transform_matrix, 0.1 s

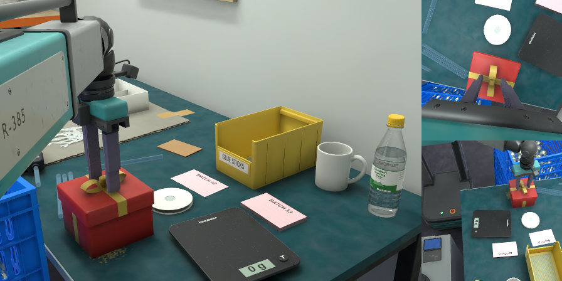R 471 570 116, 0 0 -100, 11 -99 0, 52. Camera 133 -193 527, 57 73 -38, 79 -61 0
matrix: 0.994 0.106 -0.003 0.471 0.106 -0.994 -0.001 0.570 -0.003 0.000 -1.000 0.116; gripper: 0.052

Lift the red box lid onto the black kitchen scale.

matrix: 0.993 0.114 -0.003 0.471 0.114 -0.993 0.000 0.571 -0.003 0.000 -1.000 0.116; gripper: 0.013
